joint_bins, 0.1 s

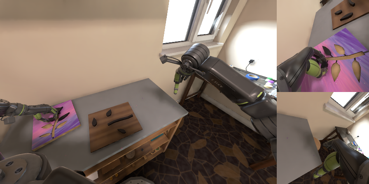R joints 88 16 -65 87 -128 98 -120, 568 -30 246, 0 0 -100, 100 0 0, 96, tips 15 -12 123, 21 106 124, 4 106 125, -13 107 122, -28 104 102. L joints 71 107 -102 69 149 -54 -86, 247 677 33, 1 1 -100, -93 36 0, 19, tips 15 -30 124, 24 -63 125, 6 -64 125, -10 -43 56, -22 -42 51. Torso joints 369. Base. Camera 102 31 549, 73 25 -64, 33 -94 0

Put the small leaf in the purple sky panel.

128 128 128 128 128 128 128 255 128 128 128 128 128 128 128 128 128 128 128 128 128 128 128 128 128 128 128 128 128 128 54 128 130 128 128 126 128 128 126 128 128 128 128 128 128 128 128 128 128 128
